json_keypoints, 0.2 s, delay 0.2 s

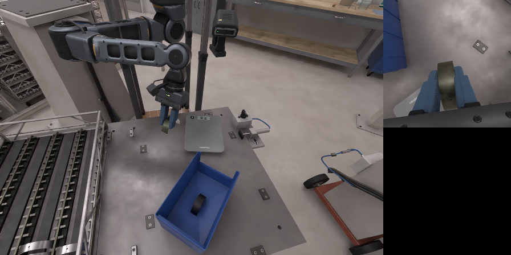R 747 -87 168, 27 -24 -93, -68 -73 -1, 25. Camera 1165 -127 610, -64 20 -74, 25 97 4
{"arm": {"points": [714.1, -57.9, 280.2, 762.1, -70.6, 168.6, 731.2, -103.8, 168.3]}}

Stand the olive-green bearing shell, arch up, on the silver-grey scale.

{"arm": {"points": [711.4, 23.2, 252.0, 737.5, 19.2, 134.5, 726.5, 2.4, 134.3]}}
